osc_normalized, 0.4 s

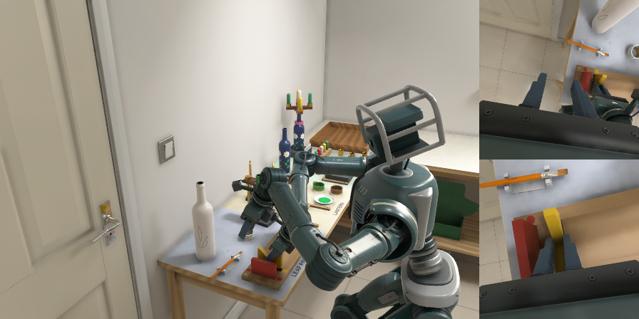R 415 107 800, 50 -9 -86, -17 -99 0, 15. L 439 280 1012, 42 -8 -90, -18 -98 0, 40. Base. Camera 68 1338 1708, 32 -87 -38, -94 -33 -4

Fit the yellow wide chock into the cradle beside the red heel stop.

[0.002, 0.004, -0.059, -0.004, -0.005, 0.000, 1.00, 0.000, 0.000, 0.000, 0.000, 0.000, 0.000, 0.27, 0.000, 0.000, 0.000]
